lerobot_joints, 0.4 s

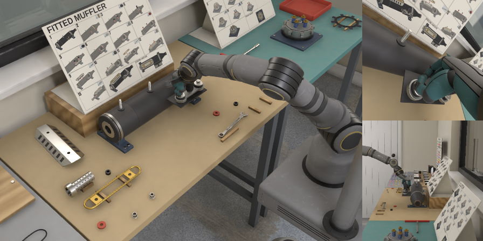R joints -58 43 -58 93 17 33 35, 583 81 933, 0 0 -100, 87 -49 0, 0, tips 21 40 86, 17 42 88, 6 38 52. Torso joints 523. Base. Camera -210 931 1828, 51 -55 -66, -74 -68 0
{"j1.pos": -57.8, "j2.pos": 42.9, "j3.pos": -57.5, "j4.pos": 93.1, "j5.pos": 17.0, "j6.pos": 32.6, "j7.pos": 35.1, "grip.pos": 0, "thumb_x.pos": 21.3, "thumb_y.pos": 39.9, "thumb_z.pos": 85.6, "index_x.pos": 16.6, "index_y.pos": 42.5, "index_z.pos": 88.2, "middle_x.pos": 5.5, "middle_y.pos": 38.1, "middle_z.pos": 52.2, "t1.pos": 523.1, "forward.pos": 0.0, "left.pos": 0.0, "turn_left.pos": 0.0}

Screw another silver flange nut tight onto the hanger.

{"j1.pos": -61.4, "j2.pos": 48.0, "j3.pos": -62.8, "j4.pos": 90.6, "j5.pos": 17.1, "j6.pos": 39.6, "j7.pos": 46.7, "grip.pos": 0, "thumb_x.pos": 18.8, "thumb_y.pos": 53.0, "thumb_z.pos": 77.0, "index_x.pos": 21.4, "index_y.pos": 22.5, "index_z.pos": 74.7, "middle_x.pos": 5.5, "middle_y.pos": 38.1, "middle_z.pos": 52.1, "t1.pos": 523.3, "forward.pos": 0.1, "left.pos": 0.0, "turn_left.pos": 0.0}
